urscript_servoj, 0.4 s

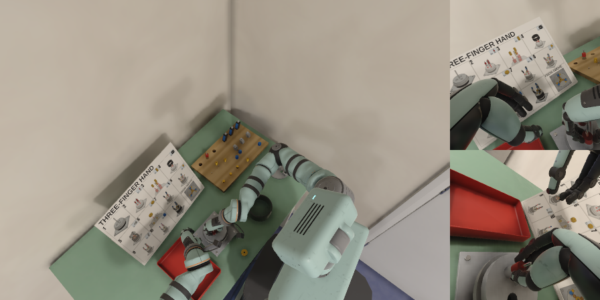R joints 56 40 -71 124 54 -83 83, 377 -14 888, -1 2 -100, 80 61 0, 9, tips 12 29 104, 20 50 105, 5 50 105. L joints 74 61 -81 135 49 -70 128, 407 57 982, 2 -41 -91, -99 12 -8, 24, tips 13 -21 104, 18 -58 105, 4 -58 105. Torso joints 282. Base. Camera 130 259 2086, 30 -44 -85, -84 -54 -1
servoj([0.9822, 0.7047, -1.2468, 2.1606, 0.9368, -1.4548, 1.4469]) # right
rq_move(227) # right
set_thumb([0.012, 0.029, 0.104]) # right
set_index([0.020, 0.050, 0.105]) # right
set_middle([0.005, 0.050, 0.105]) # right
servoj([1.2991, 1.0619, -1.4131, 2.3649, 0.8550, -1.2289, 2.2308]) # left
rq_move(178) # left
set_thumb([0.013, -0.021, 0.104]) # left
set_index([0.018, -0.058, 0.105]) # left
set_middle([0.004, -0.058, 0.105]) # left
set_torso([0.282])
set_base([0.000, 0.000, 0.0000])

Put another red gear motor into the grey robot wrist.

servoj([0.9712, 0.6998, -1.2520, 2.1494, 0.9192, -1.4427, 1.4396]) # right
rq_move(255) # right
set_thumb([0.014, 0.039, 0.101]) # right
set_index([0.019, 0.045, 0.103]) # right
set_middle([0.005, 0.045, 0.103]) # right
rq_move(179) # left
set_index([0.018, -0.058, 0.106]) # left
